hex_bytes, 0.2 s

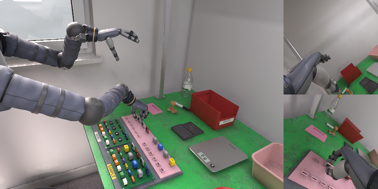R 6 622 916, 2 100 1, 91 -2 42, 17, tips 15 31 124, 24 63 125, 6 63 125, -10 41 66, -21 39 60. L -59 230 868, 66 74 13, -73 67 -15, 96, tips 15 12 123, 21 -106 124, 4 -106 125, -13 -107 122, -28 -104 102. Base. Camera 1421, 1 46 89, 100 -3 0

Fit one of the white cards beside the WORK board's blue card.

800800800800800800D7B7FF8208078057DE8007FA7EB800800800800800800800800800800800800800000800800800800800800800800800800800800800800800800800800
